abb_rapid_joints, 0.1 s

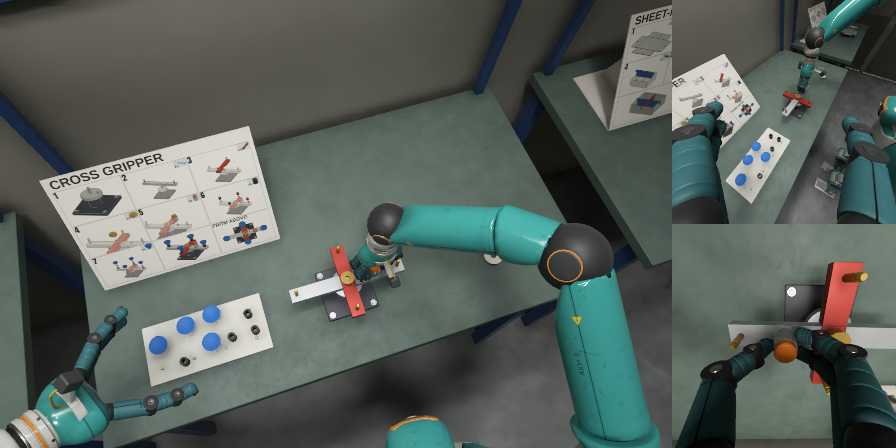R joints 129 34 -126 85 -46 55 136, 506 -62 104, 2 1 -100, -7 100 1, 22, tips 0 -20 146, 12 20 147, -12 18 147. L joints 36 73 35 105 -61 95 -108, 387 339 404, 45 -75 -48, -86 -51 -2, 126, tips 0 75 145, 12 -74 147, -12 -74 147. Torso joints 475. Base. Camera 198 133 1108, 39 -13 -91, -30 -95 1
T_ROB_R: MoveAbsJ [128.8,34.5,-126.1,84.6,-46.4,54.7,135.8], vmax, fine, tool0;
T_ROB_R: g_MoveTo 21.5;
T_ROB_R: Set_thumb [0.0,-20.0,146.3];
T_ROB_R: Set_index [11.5,19.5,147.4];
T_ROB_R: Set_middle [-11.5,17.8,146.8];
T_ROB_L: MoveAbsJ [35.8,72.8,35.1,104.8,-61.5,94.6,-108.1], vmax, fine, tool0;
T_ROB_L: g_MoveTo 126.1;
T_ROB_L: Set_thumb [0.0,75.1,145.4];
T_ROB_L: Set_index [11.5,-74.1,146.5];
T_ROB_L: Set_middle [-11.5,-74.1,146.5];
Set_torso [475.3];
Set_base [0.0,0.0,0.0];

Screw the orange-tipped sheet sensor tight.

T_ROB_R: MoveAbsJ [125.4,36.0,-121.1,83.9,-51.4,58.0,111.1], vmax, fine, tool0;
T_ROB_R: g_MoveTo 31.1;
T_ROB_R: Set_thumb [0.0,-24.8,145.3];
T_ROB_R: Set_index [11.5,24.5,146.8];
T_ROB_R: Set_middle [-11.5,23.3,146.3];
T_ROB_L: MoveAbsJ [35.7,72.7,34.9,104.7,-61.6,94.5,-108.2], vmax, fine, tool0;
Set_base [0.1,-0.1,0.0];
